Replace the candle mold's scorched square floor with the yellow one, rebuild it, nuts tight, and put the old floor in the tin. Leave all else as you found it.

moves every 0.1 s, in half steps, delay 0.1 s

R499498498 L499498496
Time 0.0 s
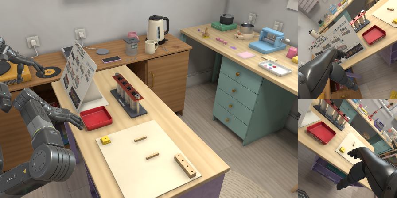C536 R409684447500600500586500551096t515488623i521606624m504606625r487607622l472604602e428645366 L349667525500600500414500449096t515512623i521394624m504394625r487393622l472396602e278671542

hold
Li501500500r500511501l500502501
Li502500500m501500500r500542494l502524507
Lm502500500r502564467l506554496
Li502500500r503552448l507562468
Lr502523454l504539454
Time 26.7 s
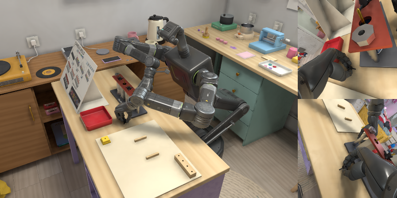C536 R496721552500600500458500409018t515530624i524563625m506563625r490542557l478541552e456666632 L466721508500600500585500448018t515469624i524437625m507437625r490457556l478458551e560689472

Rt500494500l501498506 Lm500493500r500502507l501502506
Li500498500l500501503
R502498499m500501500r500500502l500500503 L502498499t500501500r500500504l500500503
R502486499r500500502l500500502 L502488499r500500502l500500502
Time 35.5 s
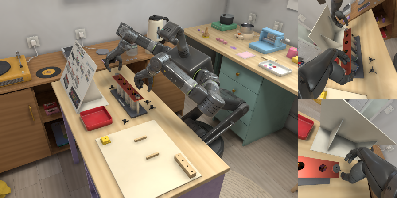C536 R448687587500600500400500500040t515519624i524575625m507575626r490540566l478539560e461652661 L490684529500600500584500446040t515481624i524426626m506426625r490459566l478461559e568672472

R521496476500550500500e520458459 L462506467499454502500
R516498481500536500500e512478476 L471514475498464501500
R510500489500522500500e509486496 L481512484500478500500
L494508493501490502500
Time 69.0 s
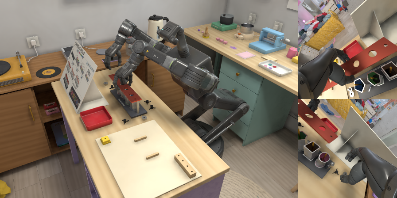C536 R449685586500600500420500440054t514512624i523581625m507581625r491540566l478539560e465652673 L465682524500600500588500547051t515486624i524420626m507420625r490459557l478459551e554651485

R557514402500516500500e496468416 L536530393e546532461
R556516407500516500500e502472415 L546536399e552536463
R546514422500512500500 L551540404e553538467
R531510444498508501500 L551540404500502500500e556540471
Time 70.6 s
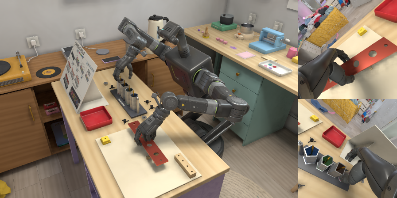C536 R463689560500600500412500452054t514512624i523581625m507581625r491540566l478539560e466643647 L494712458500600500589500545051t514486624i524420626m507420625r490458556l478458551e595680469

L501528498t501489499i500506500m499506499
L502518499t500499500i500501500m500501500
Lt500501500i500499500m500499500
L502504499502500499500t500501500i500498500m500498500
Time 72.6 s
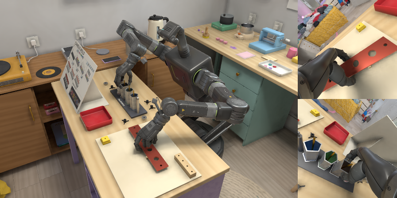C536 R463699560500600500412500452039t515521624i524575625m506574625r491540565l479539559e463647646 L494718457500600500589500545067t515494624i524412626m506413626r490460566l479461559e596682469

Rm500494499r499500497
Ri499494499r499500497l501500497
Rt500510499m500494499l500500498
R504492499r500500497l500500498 L502494499
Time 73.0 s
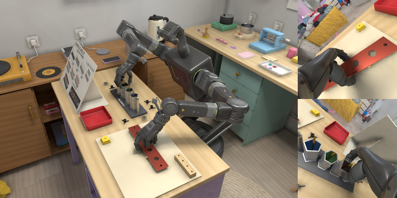C536 R463699560500600500412500452036t515522624i524573625m506573625r490540562l479540556e463647646 L494718457500600500589500545067t515494624i524412626m506413626r490460566l478461560e596682469

R504480499t500510498m500495499r500501497l500500498 L502482499
R501458498 L499466504
R501438498r500501497l500501498 L497456513
R502426499 L489456528500506500500t500494500i500504500m500505500
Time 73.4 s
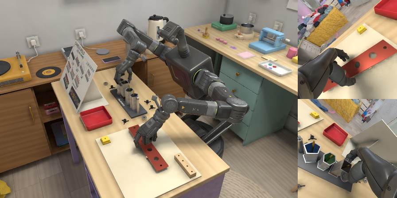C536 R463693560500600500412500452036t515522624i523573625m506573625r490541558l479540553e464645646 L494713458500600500589500545067t515494624i524412626m506413626r490460566l478461560e595681469

R502424499e516478523 L481464546500514500500t500489500i500510500e469470502
R502424499r500501499l500501499e511486518 L472468565500522500500m500505500
R504422499e502498508 L466468581500524500500t500496500i500504500m500505500
R510426499500496500500 L460468591500526500500t500498500i500502500m500505500
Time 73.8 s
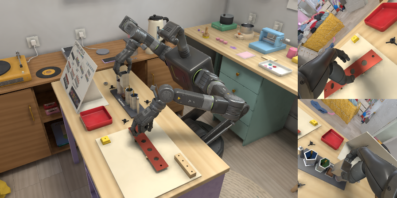C536 R463675561500600500412500452036t515522624i523573625m506573625r490542557l478541552e468640646 L488704472500600500594500533050t515485624i524421626m506418626r490460566l478461560e589675470

R521430503500488500500 L459468596500526500500t500496499i500504499m500503499
R542454512500474500500 L459468596501526502500t500499500i500501500m500502500
R567494518500456500500 L461468595501526502500t500495499i500503499m500504499e432458516
R573540518500452500500 L459470596502526499500t500502500i500499500m500501500
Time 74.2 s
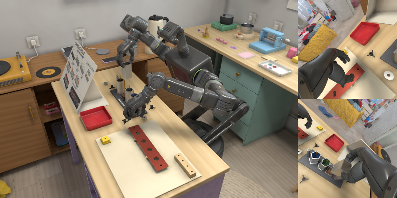C536 R471666563500600500422500437036t515522624i523573625m506573625r490542556l478541551e469639648 L479697492500600500599500514044t515482624i524424625m506423625r490460566l478461560e578669471

R558578516500460500500 L459468594502526499500
R544598511500470500500e466550544 L459468594502526499500
R539604508500476500500e469548539 L460468591500526500500
R537594507500478500500e473546532 L462468591501526502500
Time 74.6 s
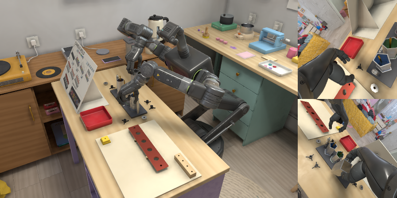C536 R481684565500600500440500420036t515522624i523573625m506573625r490542556l478541551e463647653 L470690512501600500600499495046t515484624i524423625m506423625r490460566l478461560e564663476

R526576505500482500500e475544531 L463470588501524502500
R517562502500488500500 L469476572500520500500
R510554499 L478482551500514500500
R508546500 L492492525
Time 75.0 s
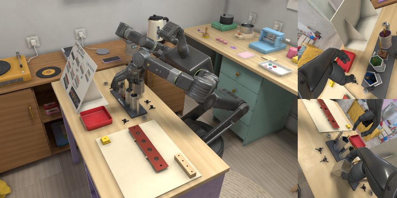C536 R485697566499600500447500415036t515522624i523573625m506573625r490542556l478541551e460652654 L464685527501600499598499482046t515484624i524423625m506423625r490460566l478461560e555659481

R506538498 L500498508501502502500
R503526497
R501516498
R502508499t500505499i500498500m500497499
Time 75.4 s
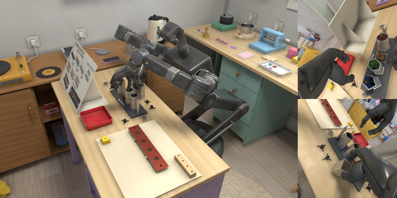C536 R485704566500600500447500415036t515522624i523573625m506573625r490542556l478541551e458656652 L463684529500600500598500480046t515484624i524423625m506423625r490460566l478461560e553658482

Rt501500500i500499500m500499500
Rt500499500i500501500m500501500
Rt500498500i500502500m500502500
Rt500498500i500503500m500503500
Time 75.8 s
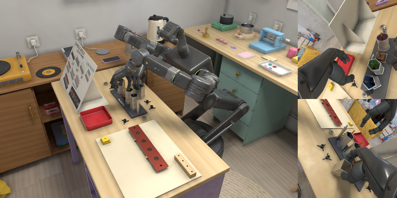C536 R485705566500600500447500415039t515520624i523574625m506574625r490542556l478541551e458656653 L463684529500600500598500480046t515484624i524423625m506423625r490460566l478461560e553658482

Rt500497500i500503500m500503500
Rt500495500i500504500m500505500r500498502l500499501
Rr500498506l501497503
Rr500499506l501498505
Rr500500504l501499503
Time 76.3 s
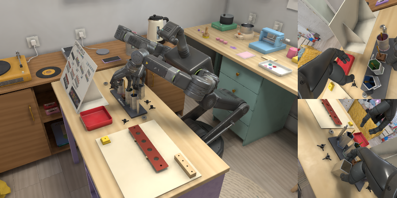C536 R485705566500600500447500415049t515515624i524579625m507579625r490540560l478539553e458656653 L463684529500600500598500480046t515484624i524423625m506423625r490460566l478461560e553658482

R502496499r500500502l500500502
R502488499r500500502l500500502
R503474497r500500502
R503460497r500500502
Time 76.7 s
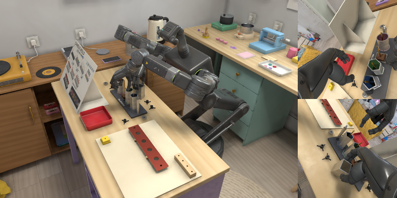C536 R485704567500600500447500415050t515515624i524579625m507580625r490540563l478539556e458655653 L463684529500600500598500480046t515484624i524423625m506423625r490460566l478461560e553658482

R503458497r500500502l500500502e506490531
R504468499e504494532
R502480499e501500529
hold
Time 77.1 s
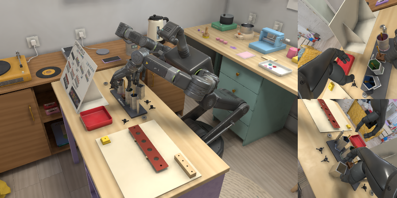C536 R485696566500600500447500415050t515515624i524579625m507580625r490540566l478539559e460652654 L463684529500600500598500480046t515484624i524423625m506423625r490460566l478461560e553658482

hold
hold
hold
Ri500501500
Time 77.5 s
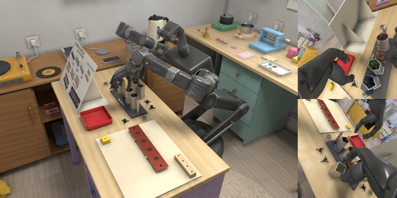C536 R485695566500600500447500415050t515515624i524579625m507580625r490540566l478539559e461651654 L463684529500600500598500480046t515484624i524423625m506423625r490460566l478461560e553658482

Rt499497501i499505501m499495498
Rt500489502i497513502m498482489
Rt500480500i494521500m499469471
Rt500478498i493521497m500470458
Rt500484497m502484464
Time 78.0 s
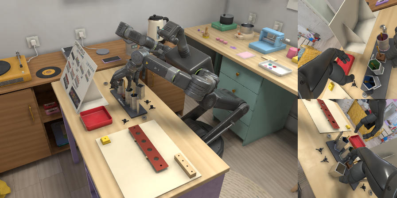C536 R485695567500600500447500415057t515504626i521593627m504561613r490540566l478539559e461651654 L463684529500600500598500480046t515484624i524423625m506423625r490460566l478461560e553658482

Rt500491498m501494478
hold
Rm500499496
hold
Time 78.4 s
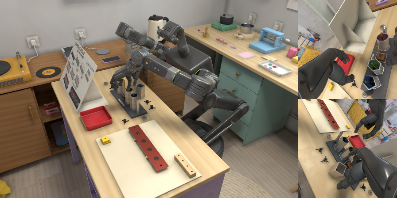C536 R485695567500600500447500415072t515488623i516606623m506543576r490540566l478539559e461651654 L463684529500600500598500480046t515484624i524423625m506423625r490460566l478461560e553658482

hold
hold
R495488495499498498500t500510502i499488502
R483474492499498496500t500516502i499483500
R462452487496496493500t500516499i500483496
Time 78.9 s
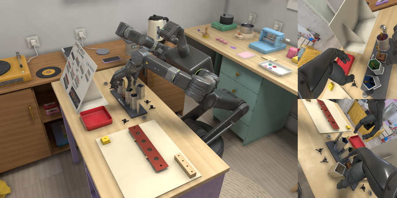C536 R484693566501600500448500415064t515492624i515599625m506543574r490540566l478539559e461652654 L463684529500600500598500480046t515484624i524423625m506423625r490460566l478461560e553658482

R444440484496494491500t500511495i500487489
R424456479493490489500t500509488i501488484
R415486475493490487500t501510484i501490488
R430510479493492489500t501510487i502490493e482546527
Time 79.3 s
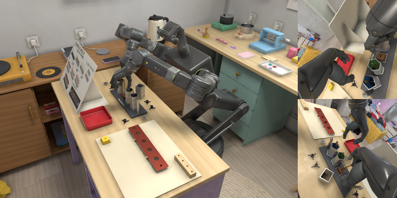C536 R471683563508600496453500412036t515510617i516578611m506543574r490540566l478539559e459655656 L463684529500600500598500480046t515484624i524423625m506423625r490460566l478461560e553658482

R457516486496496493500t501512492i501491498
R484510494498498499500t501511497i501495499
Rt501511499i500495500
Rt500504500i500499500
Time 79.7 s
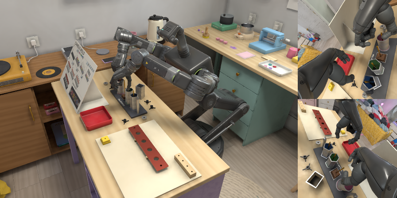C536 R463686560512599494455500411018t517523606i517569607m506543574r490540566l478539559e457660657 L463684529500600500598500480046t515484624i524423625m506423625r490460566l478461560e553658482

Rt499497500i500497500m500500499r500500499
Rt500496500i500498500m500501500r499500500
Rt500501500i500497500r500500501
Rt501504500m500500501r500500501
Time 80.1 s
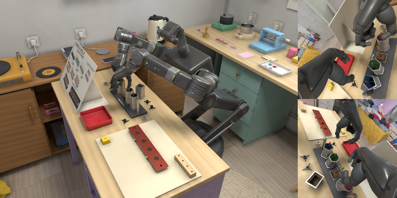C536 R463686560512599494455500411017t517523606i517567608m506544574r490540566l478539559e457660657 L463684529500600500598500480046t515484624i524423625m506423625r490460566l478461560e553658482

R502506499t501504500i500499500
R501516498t500501499i500498499
R499530496t500502499i501496499m500500498r500500498l501500499
R499542496t500501500i500500501m500501500r500500499l501500500
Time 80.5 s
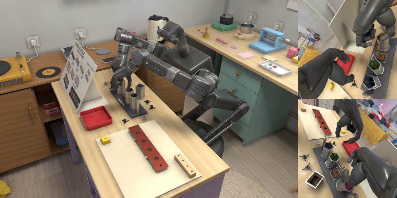C536 R463688560512599494455500411012t517527606i518565607m506543574r490540566l478539559e456661657 L463684529500600500598500480046t515484624i524423625m506423625r490460566l478461560e553658482

R499548498t500502500i500498500m500500499
R502552499i499502501m500500501r500500501l500500501
R504548499i500501500
R504542499
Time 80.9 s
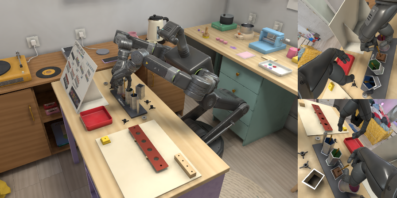C536 R462699560512599494455500411010t517529606i518564608m506543574r490540566l479539559e454667658 L463684529500600500598500480046t515484624i524423625m506423625r490460566l478461560e553658482

R503528497t500504501i500495500
R504518499i500495500
R502508499t500504500i500495500
Ri501495500e502504524
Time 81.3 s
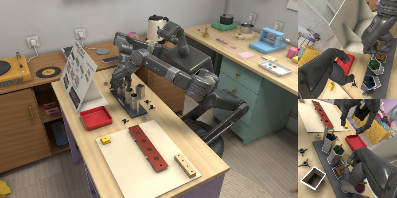C536 R462703560512599494455500411005t517533607i518561608m506543574r490540566l479539560e454669659 L463684529500600500598500480046t515484624i524423625m506423625r490460566l478461560e553658482

Rt500502500i501495500
Ri501495500
Rt500502500i500495499
Rt500503500i500495500
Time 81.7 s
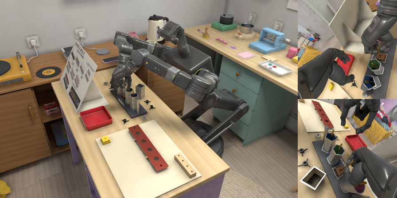C536 R462703560512599494455500411000t517535607i519555608m506543574r490540566l479539560e454668659 L463684529500600500598500480046t515484624i524423625m506423625r490460566l478461560e553658482

Rt500503500
Rt500500499i500499499
R503500497t501502498i501498498m500500498r500500498l500500498
R503498497m500500497r500500497l501500497
R502494499t501504498i501496498m500500497
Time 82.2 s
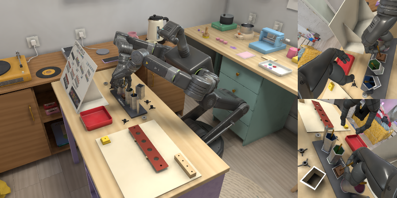C536 R462703560512599494455500411000t517536606i519553608m506544573r490540565l479539559e454668659 L463684529500600500598500480046t515484624i524423625m506423625r490460566l478461560e553658482

R502490499t500503499m500500497r500500497l501501497
R502490499m500500497r500500497
R503492497m500500497
R503496497m500500497r500501498l500501498
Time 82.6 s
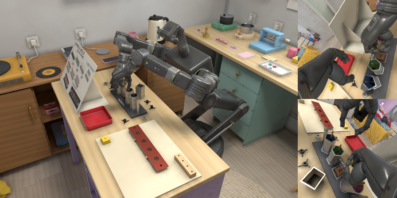C536 R462701560512599494455500411000t517536606i520552608m506544570r490540562l479540555e454667659 L463684529500600500598500480046t515484624i524423625m506423625r490460566l478461560e553658482

R504498499
hold
Rr500501499
hold
